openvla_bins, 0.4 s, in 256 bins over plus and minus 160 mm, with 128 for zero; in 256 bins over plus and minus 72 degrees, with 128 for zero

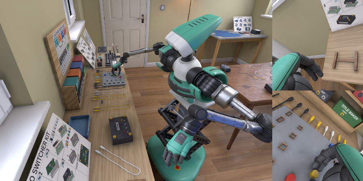R -197 -166 1692, -1 84 54, -98 9 -15, 22, tips 15 28 125, 24 65 126, 6 65 126, -10 40 66, -21 39 59. L 144 279 679, -2 85 53, 71 -37 60, 25, tips 15 -27 125, 24 -67 126, 6 -67 126, -10 -41 66, -21 -39 60. Base. Camera 805, 1 -84 -54

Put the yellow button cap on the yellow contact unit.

128 129 129 128 128 128 52 128 130 129 128 127 128 128 127 129 128 128 128 128 128 128 128 128 128 128 128 128 66 128 128 128 128 128 128 128 128 128 128 128 128 128 128 128 128 128 128
